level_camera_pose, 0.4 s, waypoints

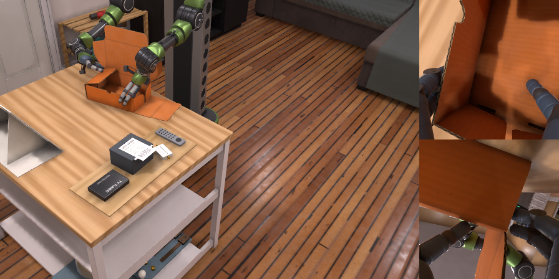R -426 971 1673, 85 26 -45, 32 41 85, 50, tips 0 -33 134, 12 34 136, -12 34 138. L -301 1012 1516, -48 86 -18, 22 32 92, 100, tips 0 61 145, 12 -55 147, -12 -57 146. Base. Camera 1051, 4 63 78, 100 -6 0
R393743668585526455532541585050t500500500i500500500m500500500 L425753629452586482522532592100t500500500i500500500m500500500 B500500500

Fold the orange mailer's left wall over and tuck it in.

R393746669591533475516528595053t500498500i500500499m500501500 L425756629452585478521536591098t500499501m500502500
